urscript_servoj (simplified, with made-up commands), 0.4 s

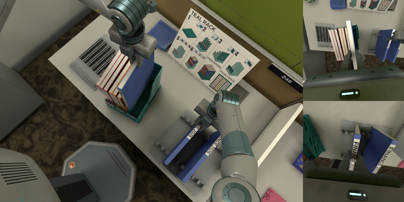R joints 86 17 -120 63 -70 73 32, 661 -167 208, -26 -3 -96, 13 -99 0, 24. L joints 102 34 -93 107 -80 91 -86, 575 138 491, 0 1 -100, 36 -93 0, 18. Torso joints 905. Camera 413 -141 1139, 17 21 -96, 77 -63 0
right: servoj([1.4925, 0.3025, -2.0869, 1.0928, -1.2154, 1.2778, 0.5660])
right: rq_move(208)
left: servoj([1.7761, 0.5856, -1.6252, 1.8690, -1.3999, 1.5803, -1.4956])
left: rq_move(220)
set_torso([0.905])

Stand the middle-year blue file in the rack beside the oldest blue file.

right: servoj([1.4894, 0.3021, -2.0876, 1.0902, -1.2182, 1.2728, 0.5650])
left: servoj([1.6173, 0.5655, -1.7126, 1.8644, -1.5661, 1.4790, -1.4801])
left: rq_move(255)
